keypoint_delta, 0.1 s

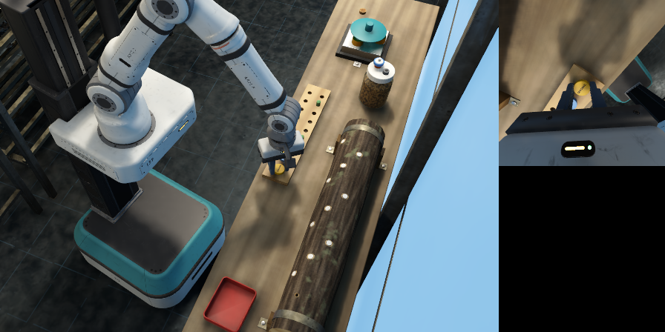R 86 1128 758, 0 100 0, -96 0 -28, 30. Base. Camera 1161, 0 83 56, 100 0 0

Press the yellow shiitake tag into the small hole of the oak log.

R500494498470500493528499509 B500500500
